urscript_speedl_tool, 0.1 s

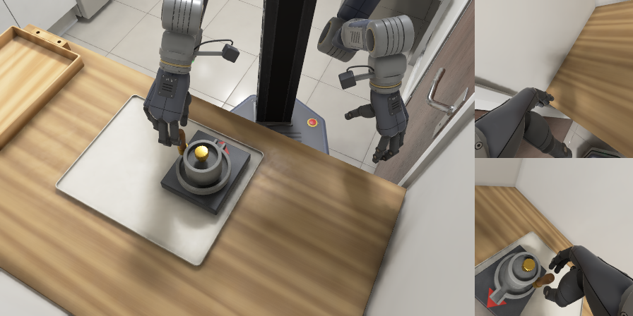R -119 676 457, -1 100 -1, -31 -1 -95, 33, tips 15 22 124, 24 71 125, 6 71 125, -10 40 66, -21 40 59. L 287 721 473, -18 97 16, -51 -23 83, 96, tips 15 11 123, 21 -104 125, 4 -104 126, -13 -105 122, -28 -103 103. Base. Camera 834, 1 87 50, 100 -1 0

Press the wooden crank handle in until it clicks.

speedl(in_tool([-0.005, 0.000, -0.058, 0.05, 0.01, -0.04]), a=5) # right
rq_move(165) # right
set_thumb([0.000, 0.000, 0.000]) # right
set_index([0.000, 0.000, 0.000]) # right
set_middle([0.000, 0.000, 0.000]) # right
set_ring([0.000, 0.000, 0.000]) # right
set_little([0.000, 0.000, 0.000]) # right
speedl(in_tool([0.000, 0.000, 0.000, 0.00, 0.00, 0.00]), a=5) # left
rq_move(0) # left
set_thumb([0.000, 0.000, 0.000]) # left
set_index([0.000, 0.000, 0.000]) # left
set_middle([0.000, 0.000, 0.000]) # left
set_ring([0.000, 0.000, 0.000]) # left
set_little([0.000, 0.000, 0.000]) # left
set_base([0.000, 0.000, 0.00])
